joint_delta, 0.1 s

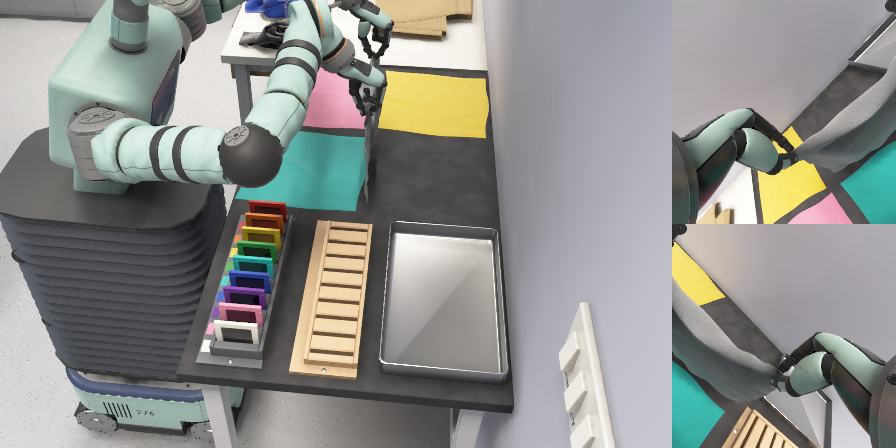R joints 113 51 -63 107 112 -118 119, 541 -49 229, 0 0 -100, 100 0 0, 0, tips 13 34 104, 14 45 104, 5 38 53. L joints 103 67 -53 114 112 -115 107, 543 149 230, 0 -1 -100, -100 0 0, 0, tips 12 -32 104, 14 -44 104, 5 -38 52. Torso joints 138. Base. Camera 597 -1111 973, -8 71 -70, 99 10 0

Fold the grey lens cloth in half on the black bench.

R491497500499488505496500t501508497i501492497m500500500 L491496500498488506496501t502493497i501505498m500501501
